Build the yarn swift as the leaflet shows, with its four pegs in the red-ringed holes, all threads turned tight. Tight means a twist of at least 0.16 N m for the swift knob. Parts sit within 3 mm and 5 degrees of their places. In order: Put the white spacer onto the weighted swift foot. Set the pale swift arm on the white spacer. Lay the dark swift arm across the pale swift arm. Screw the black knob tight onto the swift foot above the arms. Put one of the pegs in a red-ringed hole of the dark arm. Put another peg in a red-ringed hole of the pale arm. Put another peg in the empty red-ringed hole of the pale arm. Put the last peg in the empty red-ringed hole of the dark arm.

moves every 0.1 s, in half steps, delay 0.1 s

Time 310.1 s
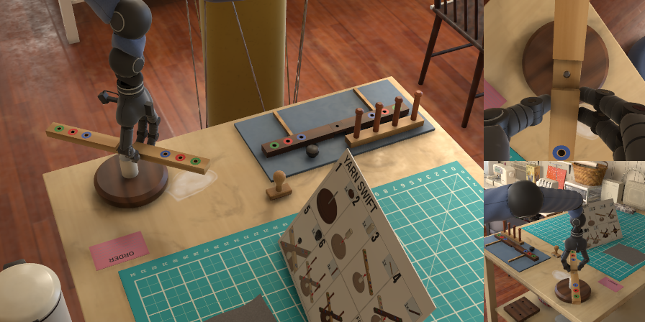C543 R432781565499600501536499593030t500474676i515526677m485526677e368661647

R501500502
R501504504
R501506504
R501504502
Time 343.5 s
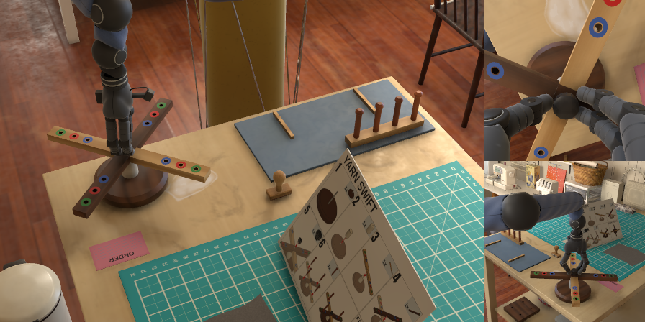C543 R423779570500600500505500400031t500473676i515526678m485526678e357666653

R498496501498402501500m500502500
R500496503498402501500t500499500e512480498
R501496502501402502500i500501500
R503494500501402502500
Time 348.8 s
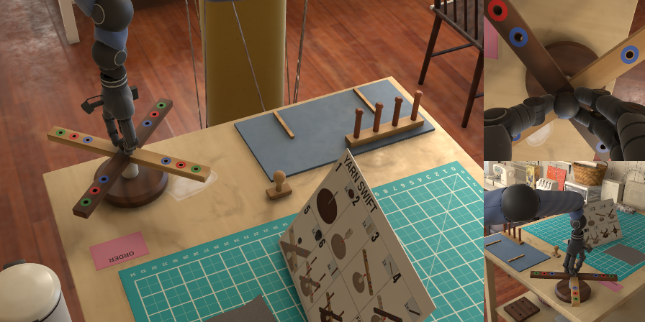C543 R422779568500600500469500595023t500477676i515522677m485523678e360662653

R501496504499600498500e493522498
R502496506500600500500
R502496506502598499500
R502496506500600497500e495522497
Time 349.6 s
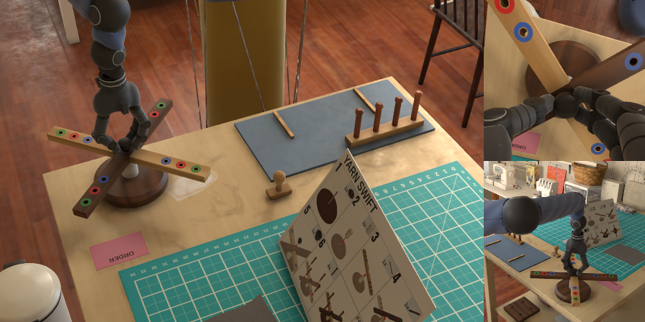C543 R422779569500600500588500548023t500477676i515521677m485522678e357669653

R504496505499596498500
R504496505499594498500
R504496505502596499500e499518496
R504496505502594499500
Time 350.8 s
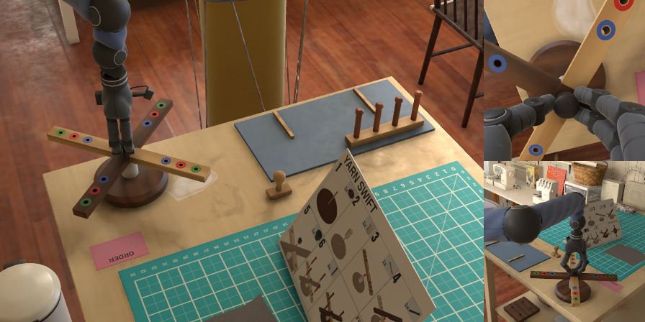C543 R423779570500600500490500400023t500477676i515522678m485523678e355675652

R503496503500544500500t500498500i500502500m500502500
R501496502500510500500t500497500i500503500m500503500
R501496502500464500500t500497500
R500496503500426500500i500502500m500502500
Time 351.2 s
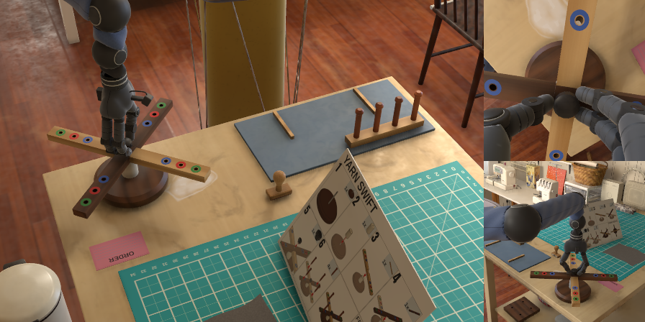C543 R423779570500600500482500402030t500474676i515525678m485526678e355675652

R501496504500408500500m500502500
R501496502500406500500t500498500i500501500e504488499
R501496502498406501500i500501500
R501496502498404501500i500501500
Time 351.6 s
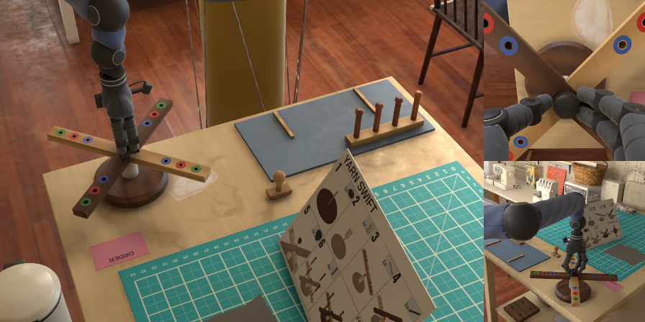C543 R422779569500600500541500409033t500472676i515526678m485528678e355673653

R500498503501406502500i500501500e507490496
R500496500501404502500t500499501i500501500
R503496500498404501500e509484498
R501498502498404501500
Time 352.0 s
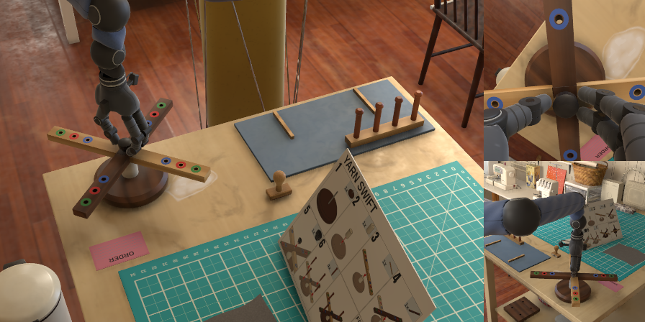C543 R422779569500600500591500458035t500471676i515528678m485528678e356670653

R501494502500404500500
R501494502500404500500e507490496
R501498502498402501500
R503496500498402501500e512484495
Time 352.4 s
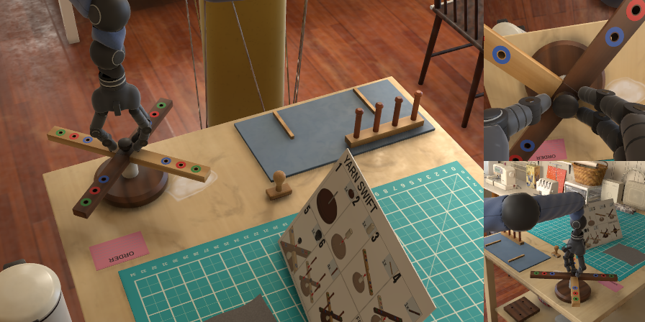C543 R422779569500600500593500537035t500470677i515528678m485528678e357666653

R504496502501400502500
R504496502500402503500e513482497
R504498502498400501500
R504494502500400500500e512482498
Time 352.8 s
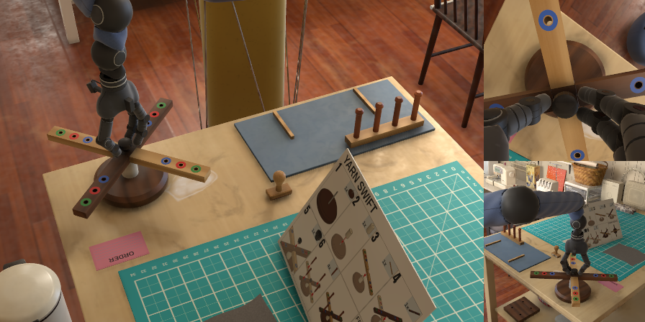C543 R422779569500600500552501585035t500470677i515528678m485528678e359662653

R503496503500400500500
R504496502498400501500e513480497
R503496503498402501500
R504496502500400500500
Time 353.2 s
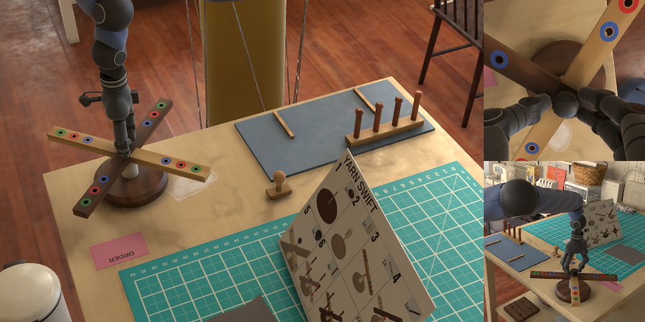C543 R423779569500600499471501596035t500470677i515528678m485528678e362656653

R503496503500400500500e516480497
R503496503498400501500
R504494505498402501500
R504496505501402502500
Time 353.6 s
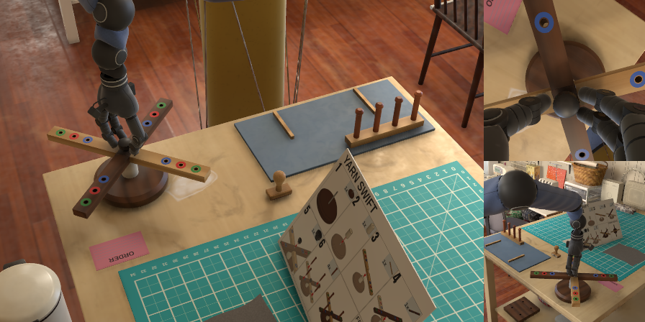C543 R423779569500600499419500558035t500470677i515528678m485528678e364652653

R503498503501400502500e520476496
R503496503500400500500
R502494506500400500500t500503500i500498500m500497500
R502496506498410501500t500506500i500495500m500495500e502502499
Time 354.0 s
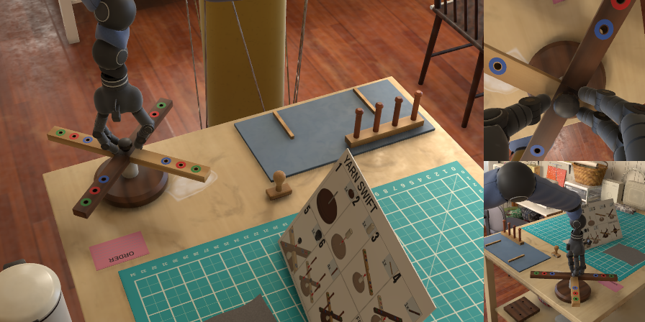C543 R423779569500600500402500479035t500471677i515528678m485528678e369645654

R501496504498424501500m500495500e482532497
R500498503500452500500t500506500i500495500m500495500
R501498502500480500500t500503499i500498499m500498499e493520495
Rt500510496i500493498m500494498
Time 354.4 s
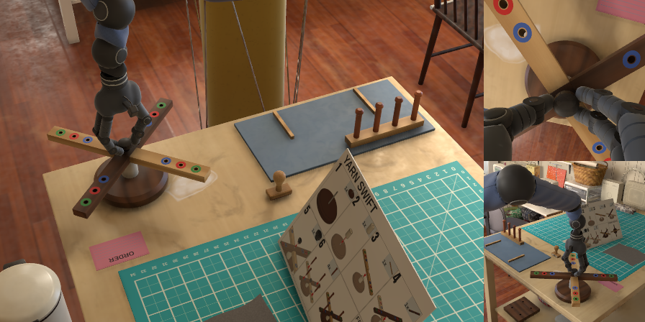C543 R423779569500600499417500444026t500475677i515524678m485523678e366649654

Rt500518493i500488496m500489496
Rt500519492i500486495m500486495
R501496502t500519492i500484495m500484495
R501496502500504500500t500519492
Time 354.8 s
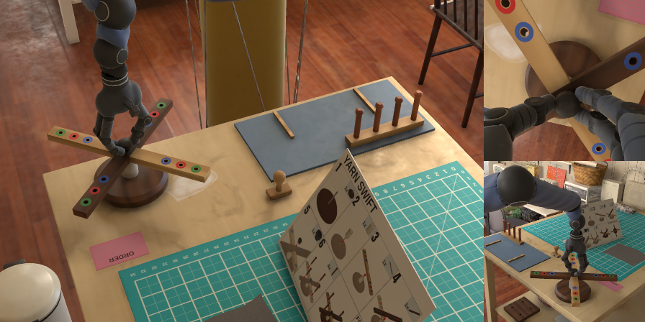C543 R423779570500600499417499444023t500478676i515523678m485523678e366649654

R501496502500534500500e488528495
R501496502500572500500
R501496502500596497500
R501496502499600498500
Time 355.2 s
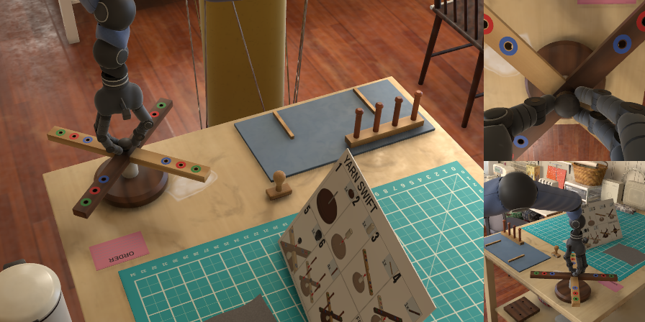C543 R423779569500600500403500476022t500478676i515523678m485523678e364653653

R501496502500600500500e492530494
R501496502500600500500
R501496502499600498500e493524495
R500496503499600498500
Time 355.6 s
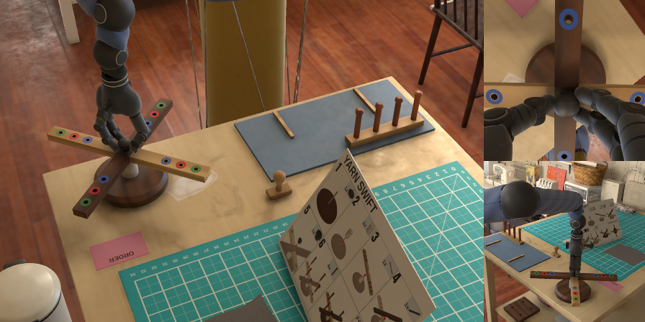C543 R423779569500600499418500557023t500477676i515523678m485522678e360660653

R500496503502600499500
R500496503502600499500t500519492i500487495m500486495e493528495
R501496504499600498500
R501496504499602498500e493522498
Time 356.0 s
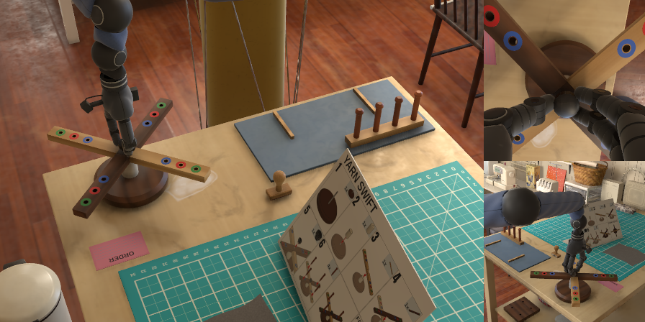C543 R423779568500600500479500598023t500477676i515522677m485522678e358665653

R499496506500598500500
R501496504500598500500
R501496504500596500500e495524497
R501496507500596500500
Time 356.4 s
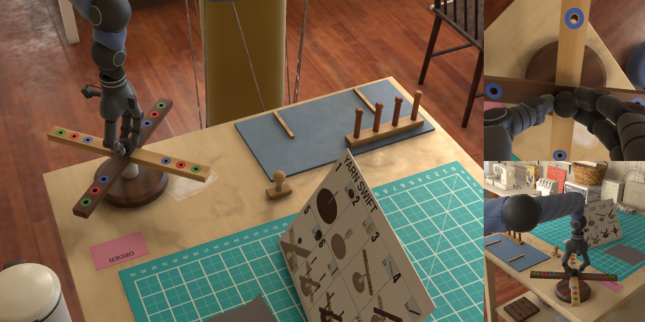C543 R422779568500600500550500587023t500477676i515522677m485522677e357669652

R502496506500596500500e497518497
R502496506500594500500
R502496506500594500500e497518497
R502496506499596498500
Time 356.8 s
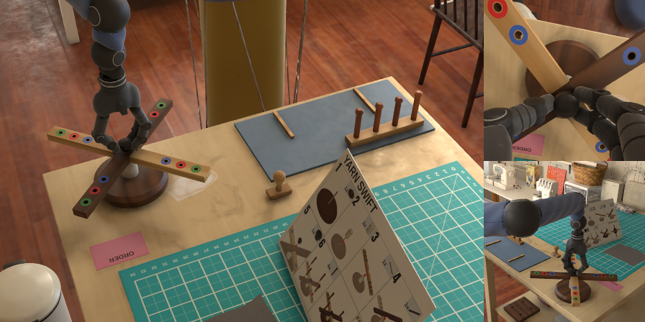C543 R422779569500600500591500541023t500477676i515522677m485522677e356671652

R502496506499594498500e496518498
R504496507502596499500
R505496506502596499500
R505496506500596500500e500514497
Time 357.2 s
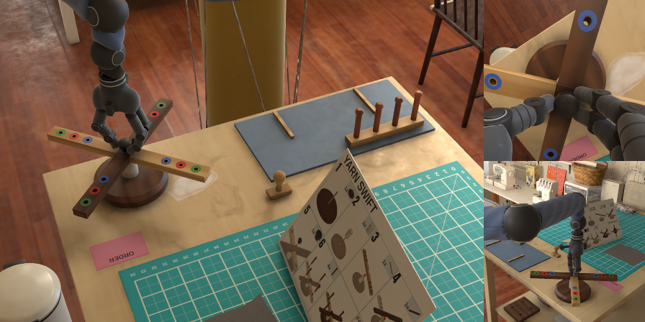C543 R422779569500600500593500463023t500477676i515522677m485522677e355676652

R505496506500596500500e500510497
R505496506500592500500e503500497
R504496505500588500500e503502497
R504496505500586500500
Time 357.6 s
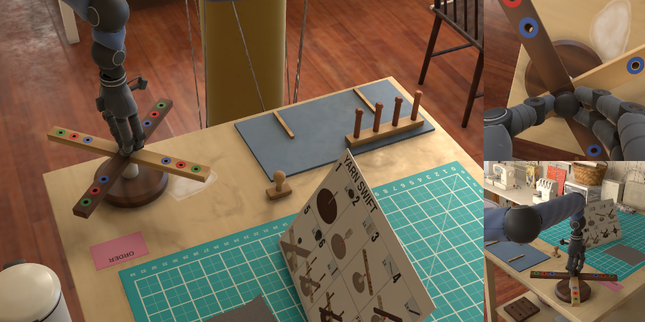C543 R422779569500600500555500417023t500477676i515522677m485522677e355676652

R505496503499588498500e503496497
R505496503499586498500t500514495i500490497m500489497e507478499
R505496503500580500500t500504499i500497499m500497499e509482498
R504496502500566500500t500499500i500501500m500501500
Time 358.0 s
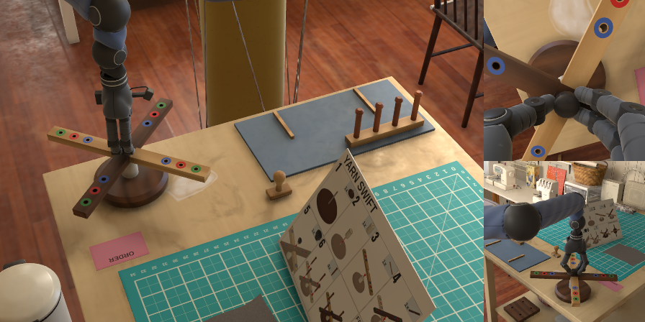C543 R422779570500600500488500401023t500477676i515523678m485523678e355673652

R504496502500538500500t500497500i500502500m500502500
R503498503500502500500t500497500i500503500m500503500
R500498503500456500500t500497500i500503500e502496499
R500496503500422500500m500502500
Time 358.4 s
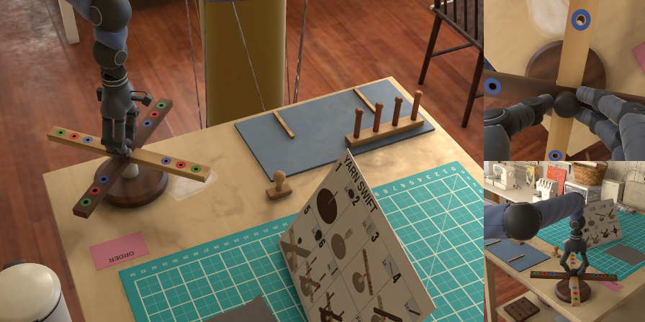C543 R423779570500600500478500402029t500474676i515526678m485525678e356674652

R501494502500408500500t500498500i500501500e504488499
R501498502500404500500m500501500
R501496502500404500500t500498500i500501500m500501500e506486501
R500498503500406500500
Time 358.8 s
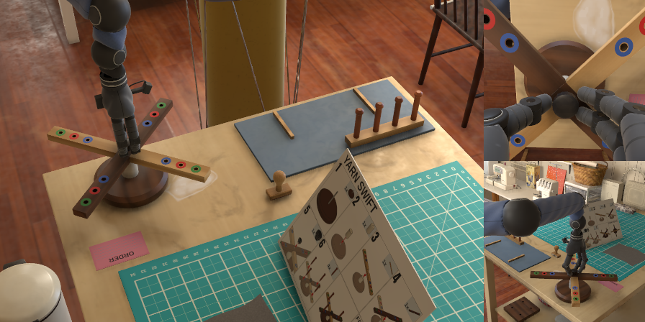C543 R422779569500600500544500410033t500472676i515527678m485527678e356671653

R501494502498404501500m500501500
R501494502498404501500e509484498
R501496502500404503500
R501496502501404502500
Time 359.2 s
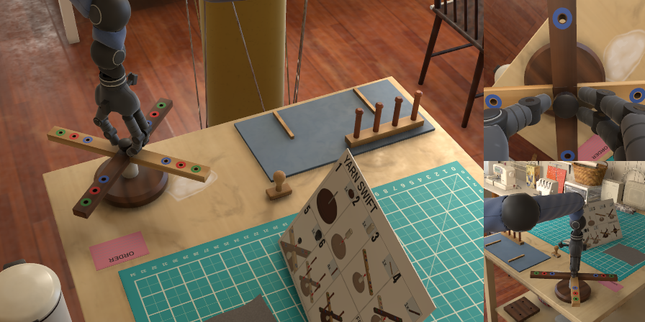C543 R422779569500600500592500461035t500470676i515528678m485528678e357667653

R501496502500400500500e507490496
R501498502500400500500
R503496500498400501500e513480497
R504496499498400501500
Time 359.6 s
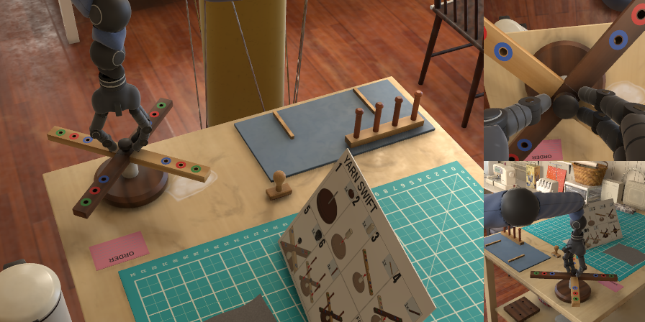C543 R422779569500600500594500533035t500470676i515528678m485528678e358663653

R504494502498400501500
R503496503500402500500e513482497
R501496502501402502500
R504496502498400501500
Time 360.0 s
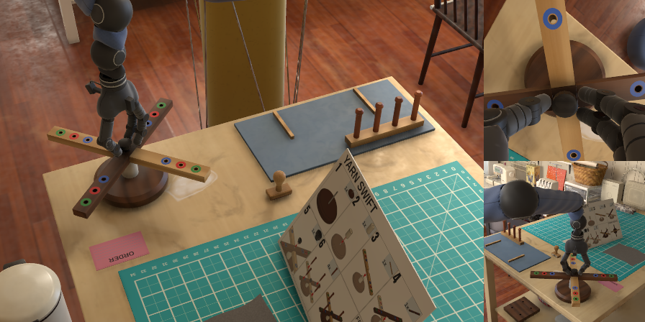C543 R422779569500600500539500592035t500470676i515528678m485528678e362657653

R504496502498400501500e513482497
R503496503498400501500
R503496503500400500500e517478496
R504496502500400500500
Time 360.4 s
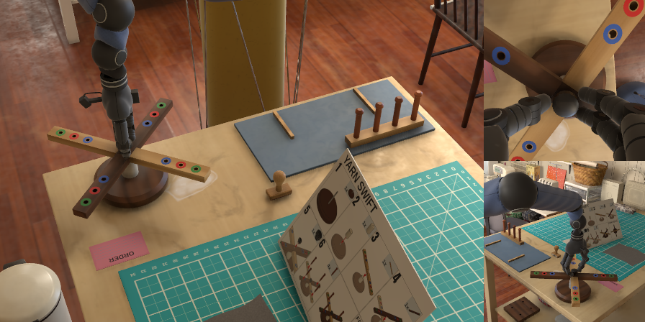C543 R423779569500600500465500594035t500470676i515528678m485528678e364652653

R504496502498402501500
R504498505498402501500e519478498
R502496506500402500500
R502494506501402502500
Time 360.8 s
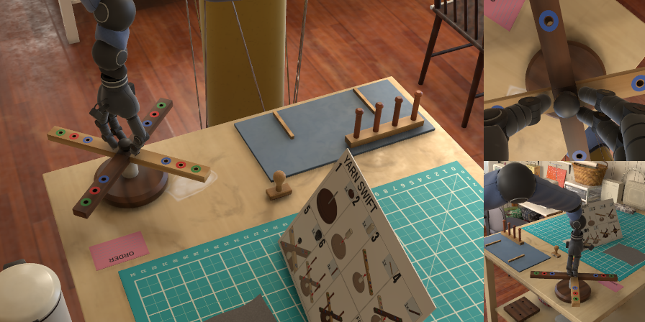C543 R423779569500600500416500553035t500470676i515528678m485528678e367647653

R501496504498402501500
R503496503498402501500
R501496504500406500500t500504500i500497500m500496500e507500496
R503496503500414500500t500505500i500496500m500495500e486528496
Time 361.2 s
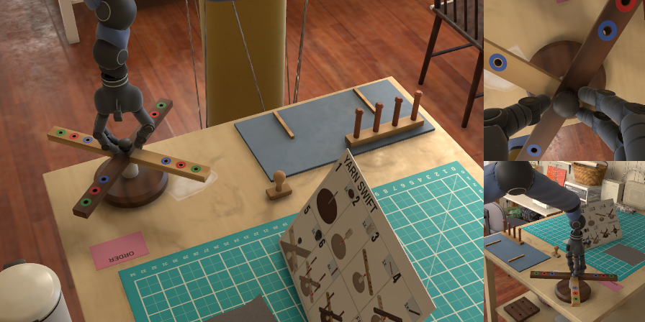C543 R423779569500600500403500475034t500471676i515528678m485528678e371642654

R501498504500430500500m500495500e472546494
R500498503500458500500t500505500i500496500m500499500e481536492
Rt500500501i500500501m500499500
Rt500507498i500496499m500495499
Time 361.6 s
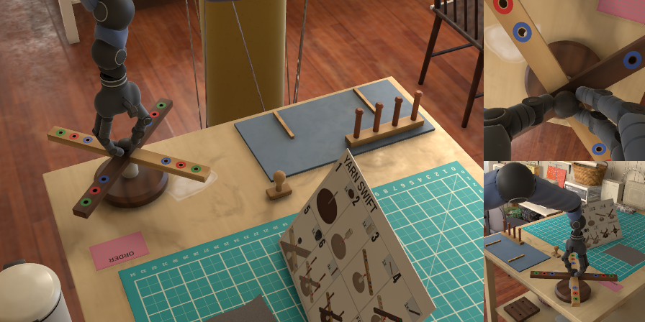C543 R423779569501600500417500444027t500475677i515524678m485524678e367647654

Rt500514495i500491497m500489497
R503496503i500490496m500489496
Rt500512495m500489496
R503496503500506500500t500514495i500490497m500487496e498516494
